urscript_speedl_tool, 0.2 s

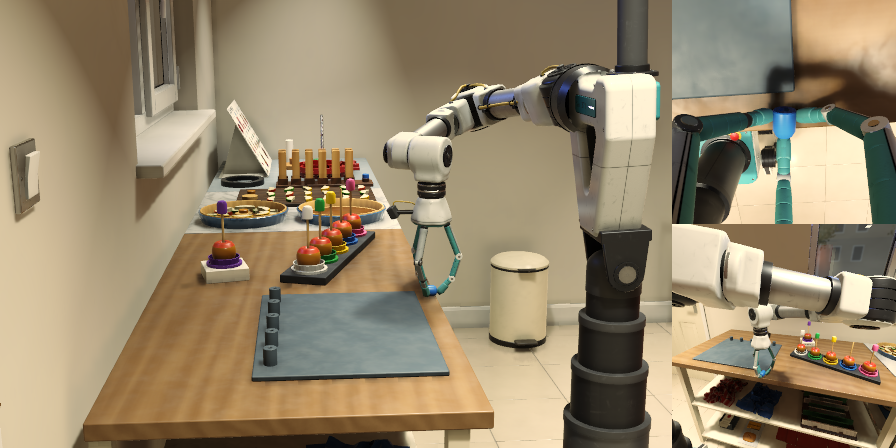R 195 563 1854, 0 100 0, 52 0 85, 24, tips 0 -18 199, 16 10 199, -16 9 199. Base. Camera 1379, 0 22 98, 100 1 0

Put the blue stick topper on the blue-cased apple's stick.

speedl(in_tool([0.000, 0.000, 0.000, 0.00, 0.00, 0.00]), a=5)
rq_move(241)
set_thumb([0.000, 0.000, 0.000])
set_index([0.000, 0.000, 0.000])
set_middle([0.000, 0.000, 0.000])
set_base([0.000, 0.000, 0.00])
